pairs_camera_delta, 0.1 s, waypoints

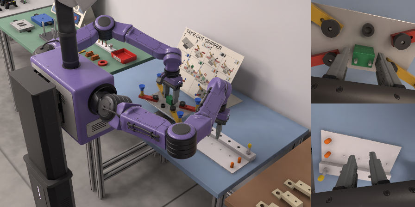R 231 121 1552, -2 83 56, -89 -26 36, 26. L 71 -27 1808, -1 83 56, -65 -43 63, 52. Base. Camera 1938, 1 -83 -56

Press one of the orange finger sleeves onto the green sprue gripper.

R: position x=+10 y=+1 z=-10 rotation rx=+0.3 ry=-0.1 rz=-0.1 | L: position x=+0 y=-19 z=-11 rotation rx=+0.1 ry=+0.1 rz=-0.1 | base forward=+0 left=+0 turn_left=+0.0
